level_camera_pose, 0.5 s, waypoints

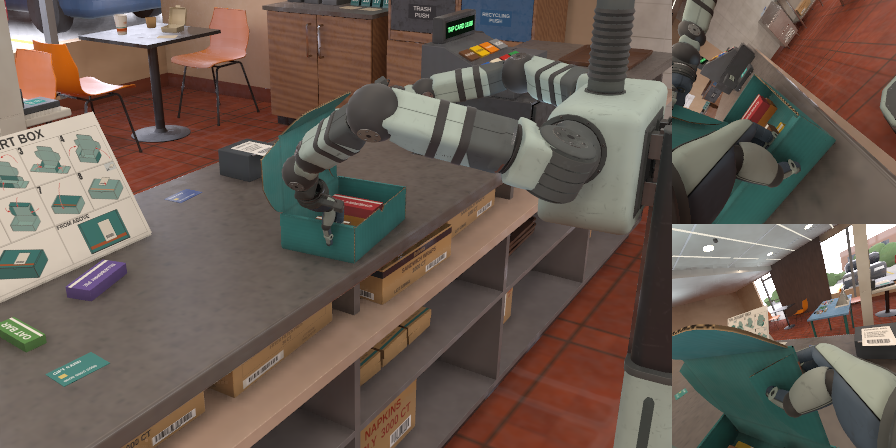R -27 517 1738, -43 34 -84, -89 1 46, 4, tips 15 29 103, 22 45 103, 4 46 103, -10 48 101. L -20 670 1493, -2 100 1, -49 0 -87, 3, tips 13 -32 104, 18 -47 105, 3 -47 104, -10 -47 101. Base. Camera 1654, -1 39 92, 100 2 0
R493629685457534416411501546004t500500500i500500500m500500500r500500500 L495668623498600501451500413003t500500500i500500500m500500500r500500500 B500500500

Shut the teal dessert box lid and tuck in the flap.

R493630685457534416411502546000t498520492i494484494m500492498r500498500 L495669623499600501451500413000t505462475i499521490m501508496r501506497
